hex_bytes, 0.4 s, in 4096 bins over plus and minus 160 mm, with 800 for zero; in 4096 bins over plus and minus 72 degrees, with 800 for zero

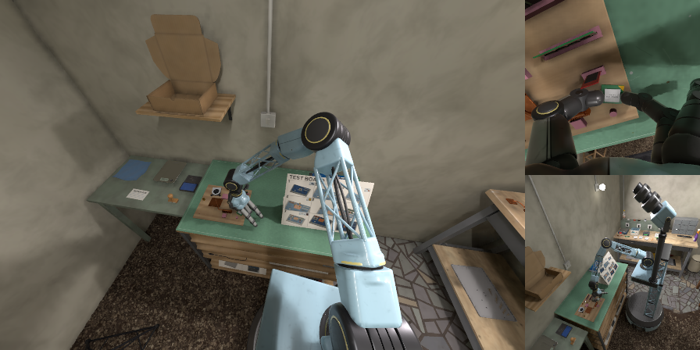R -128 909 530, 3 100 -3, 84 -4 -54, 25, tips 0 -25 157, 30 125 157, 0 23 160, -30 125 157. Base. Head 15 48. Camera 1742, 0 74 67, 100 0 0

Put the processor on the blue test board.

800800800800800800E5180083F8098008008008007BD7FC800800800800800800800800
